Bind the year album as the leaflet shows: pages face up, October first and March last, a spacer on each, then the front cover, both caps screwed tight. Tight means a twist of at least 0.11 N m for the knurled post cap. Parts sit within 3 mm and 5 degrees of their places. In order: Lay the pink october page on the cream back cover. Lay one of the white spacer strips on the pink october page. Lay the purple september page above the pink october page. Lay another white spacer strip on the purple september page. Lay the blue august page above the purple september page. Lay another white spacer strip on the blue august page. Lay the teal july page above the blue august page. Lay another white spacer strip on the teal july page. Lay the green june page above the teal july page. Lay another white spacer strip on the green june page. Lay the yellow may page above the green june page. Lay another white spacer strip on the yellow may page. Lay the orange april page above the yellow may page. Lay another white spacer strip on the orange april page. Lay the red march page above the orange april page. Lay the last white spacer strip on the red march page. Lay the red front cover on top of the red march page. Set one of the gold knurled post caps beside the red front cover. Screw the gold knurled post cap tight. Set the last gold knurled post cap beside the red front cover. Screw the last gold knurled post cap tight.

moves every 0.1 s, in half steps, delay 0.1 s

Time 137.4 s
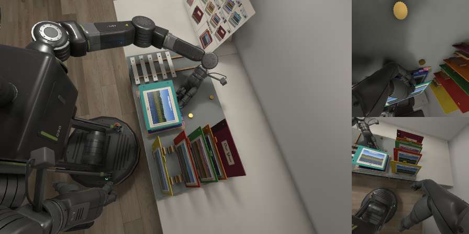C571 R454623245459588526589544491096t515488623i523606624m506606625r490540566l478539560e428603167 L521681326442495419511401498000t515459624i524447625m506447625r490457556l478459551e478651393

L498482500
L500486500
L498490500
hold
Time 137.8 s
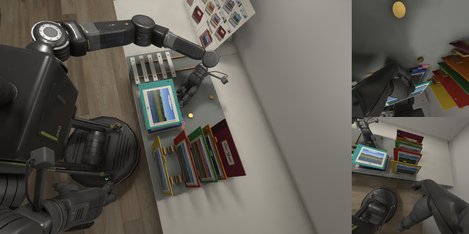C571 R454623245459588526589544491096t515488623i523606624m506606625r490540566l478539560e428603167 L521679325442495419511401498000t515459624i524447625m506447625r490457556l478459551e478651394

hold
hold
L498496500498500500500
L498492500494498498500
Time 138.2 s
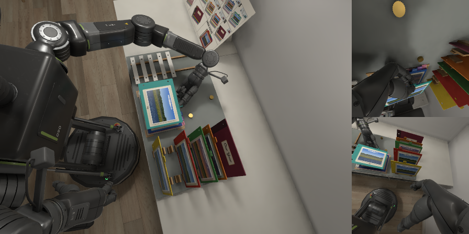C571 R454623245459588526589544491096t515488623i523606624m506606625r490540566l478539560e428603167 L521679326442494419511401499000t515459624i524447625m506447625r490457556l478459551e478651394

L498490500492498498500
L498494500492496498500
L498498500492496498500
L498502500494498498500
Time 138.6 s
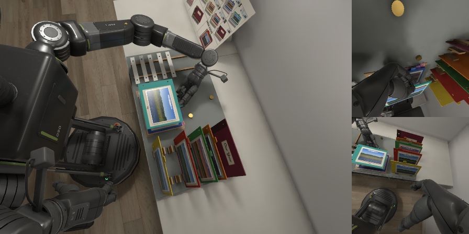C571 R454623245459588526589544491096t515488623i523606624m506606625r490540566l478539560e428603167 L521678325444491418510401505000t515459624i524447625m506447625r490457556l478459551e476652395

L498504500
L498504498
hold
hold
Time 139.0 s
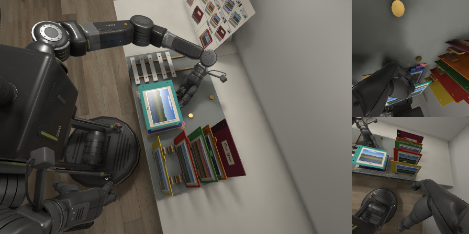C571 R454623245459588526589544491096t515488623i523606624m506606625r490540566l478539560e428603167 L521679325444490418510401506000t515459624i524447625m506447625r490457556l478459551e476653395

hold
L498498502
L498500502
L498502502
L498502502500500498500
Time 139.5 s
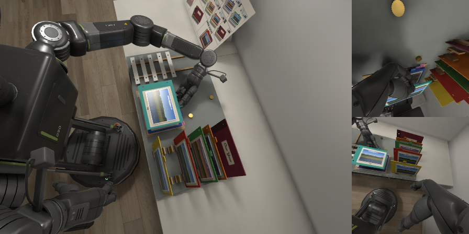C571 R454623245459588526589544491096t515488623i523606624m506606625r490540566l478539560e428603167 L521679325444490418510401506000t515459624i524447625m506447625r490457556l478459551e476653395

L498504500
L500504502
L500506500
L498506500
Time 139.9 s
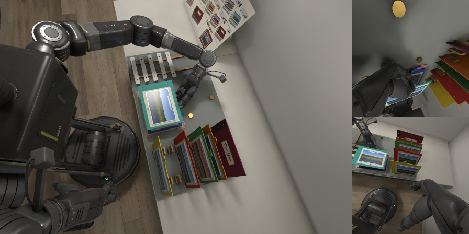C571 R454623245459588526589544491096t515488623i523606624m506606625r490540566l478539560e428603167 L521680326444490418509401506000t515459624i524447625m506447625r490457556l478459551e476653395

L498508500t501484494
L498506502
L498504502
L498502500
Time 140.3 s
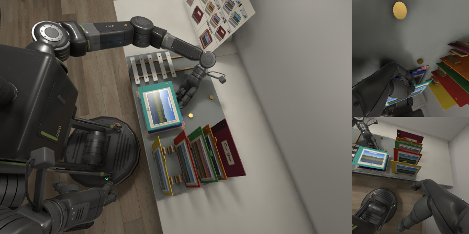C571 R454623245459588526589544491096t515488623i523606624m506606625r490540566l478539560e428603167 L521682326444490418509401506000t515459624i524447625m506447625r490457556l478459551e476654395

hold
L498500500
hold
hold
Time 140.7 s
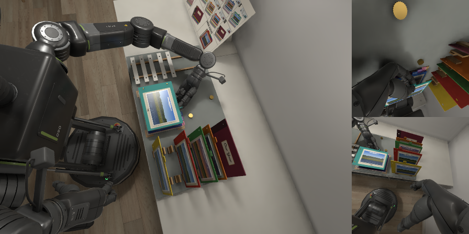C571 R454623245459588526589544491096t515488623i523606624m506606625r490540566l478539560e428603167 L521683325444490418509401506000t514459624i524447625m506447625r490457556l478459551e476654394

hold
L498496502498500500500
L498496502496500498500
L498494502492500498500
L498494500488500498500
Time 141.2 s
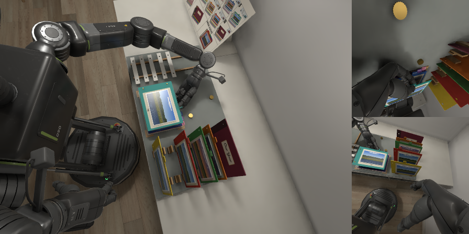C571 R454623245459588526589544491096t515488623i523606624m506606625r490540566l478539560e428603167 L521682326444488418508401509000t515459624i524447625m506447625r490457556l478459551e476654395

L498492500486500499500
L498492500484500497500
L498490502482500497500e496504504
L498492502482500497500
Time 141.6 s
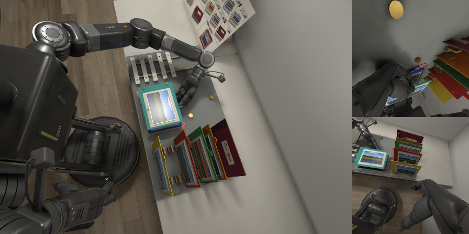C571 R454623245459588526589544491096t515488623i523606624m506606625r490540566l478539560e428603167 L521681326443480420506402520000t514460624i524447625m506447625r490457556l478459551e475656395

L498492502484500497500
L496492502486500499500
L498494502490500498500
L498496502494500498500
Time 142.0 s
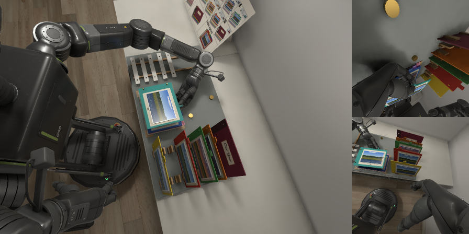C571 R454623245459588526589544491096t515488623i523606624m506606625r490540566l478539560e428603167 L521679326443474422505404529000t515460624i524447625m506447625r490457556l478459551e474658395

hold
hold
hold
Lt501491497i499503499m500504498
L498500502t499500500i500501500m500501500
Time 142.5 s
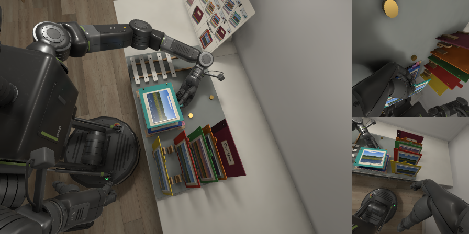C571 R454623245459588526589544491096t515488623i523606624m506606625r490540566l478539560e428603167 L521679326443473422504405530000t515460624i524447625m506447625r490457556l478459551e474658395

Lt500501500i500499500m500499500
Lt500501500i500498500m500499500
L498498500504500500500t500501500i500497500m500498500
L498498500510500498500t500502500i500497500m500497500
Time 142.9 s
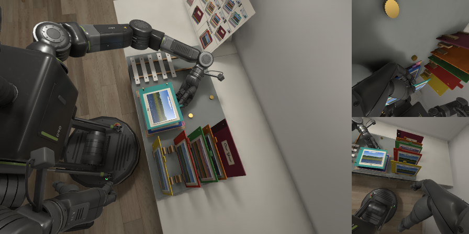C571 R454623245459588526589544491096t515488623i523606624m506606625r490540566l478539560e428603167 L521679326443473422504405530002t515462624i524445625m506445625r490457556l478459551e474658395

L498500500518500495500t500505500i500496500m500495499r500501502l500500502
L498500500524498493500i500496500m500494499r500502506l500501503
L498500498532498493500m500496500l501502506
L498502498536498493500m500499501
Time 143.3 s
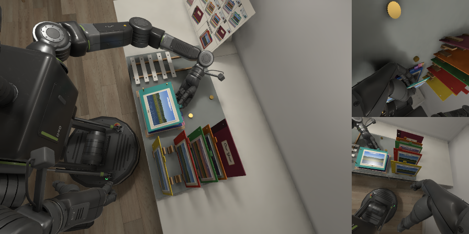C571 R454623245459588526589544491096t515488623i523606624m506606625r490540566l478539560e428603167 L521680326443486419501401517012t514466624i524440625m506439624r490459560l478459554e474654397

L498502498538498491500i500499501r500500502l500500503
L498502496540498488500r500500502l500500502
L496500496540498486500r500500502
L496500496535498485500r500500502
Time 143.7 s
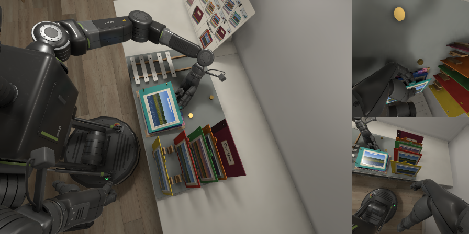C571 R454623245459588526589544491096t515488623i523606624m506606625r490540566l478539560e428603167 L521682325444512418494401489014t515467624i524439626m506438626r490459564l478460558e475648399

L496502496533500481500r500500502l500500501
L496502496533500479500i500500499
L496500494533500479500
L496500496531500479500e508470500
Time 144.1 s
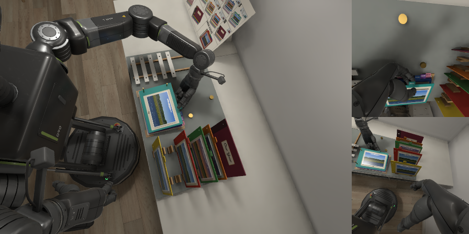C571 R454623245459588526589544491096t515488623i523606624m506606625r490540566l478539560e428603167 L520684325448539424481408466013t515467624i524439625m506438626r490459566l478461559e476643400

L498500496527500481500
L502500498521500485500
L506498500516500489500
L508498502512500492500
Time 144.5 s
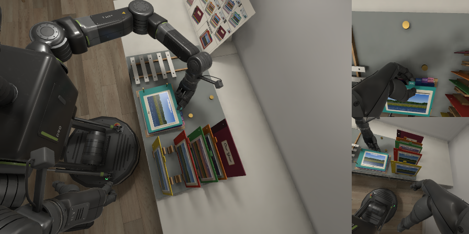C571 R454623245459588526589544491096t515488623i523606624m506606625r490540566l478539560e428603167 L521685324454557432471418451014t515467624i524439625m506438626r490459566l478460559e478639399

L508498504510500494500
L508496504508500494500
L508494508508502494500
L505492514510504492500
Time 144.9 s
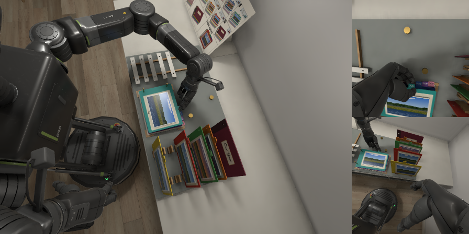C571 R454623245459588526589544491096t515488623i523606624m506606625r490540566l478539560e428603167 L523685325457564436467423445014t515467624i524439625m506438626r490459566l478460559e479638398

L499490528512508488500
L494486542513514483500
L488484560515518479500
L483480571517522477500
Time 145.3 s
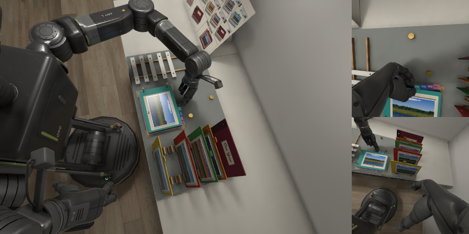C571 R454623245459588526589544491096t515488623i523606624m506606625r490540566l478539560e428603167 L523684332459573446455432442013t515467624i524439625m506439626r490459566l478460559e476635402

L479478577517524475500
L479478579517526475500
L479478579517526475500e444478554
L477478579517526475500
